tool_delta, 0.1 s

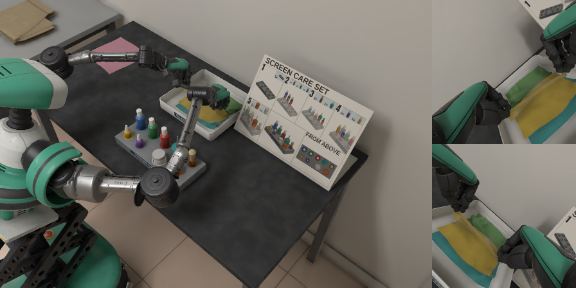R 1 1035 1105, 4 98 18, 49 -18 85, 0, tips 14 41 126, 21 49 125, 3 49 126, -12 47 122, -28 49 109. L -111 1036 1228, 19 98 6, -79 19 -59, 0, tips 15 -43 125, 23 -52 126, 4 -50 126, -13 -46 122, -28 -49 109. Base. Camera 1124, 1 75 66, 100 -1 0

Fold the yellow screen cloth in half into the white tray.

R501489507504500500500t502516495i499492497m501496498r500500500l500500500 L501510507496501500501t501488496i498511496m500505498r500500500l500500500 B500500500
